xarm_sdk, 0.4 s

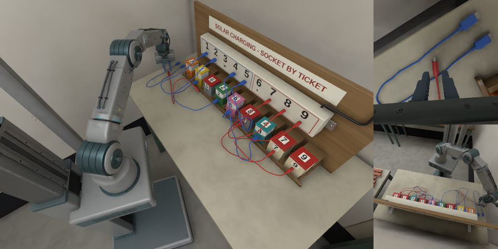R 374 630 44, 1 9 -100, 99 -10 0, 22. Base. Camera 314 -368 784, 7 60 -80, 96 -25 -10
arm.set_servo_cartesian([374.3, 629.6, 43.5, 179.8, -4.9, 84.1])
arm.set_gripper_position(168)
base.move(0.0, 0.0, 0.0)

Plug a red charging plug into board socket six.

arm.set_servo_cartesian([374.5, 632.4, 22.6, 180.0, -5.1, 83.8])
base.move(-0.1, 0.0, 0.0)
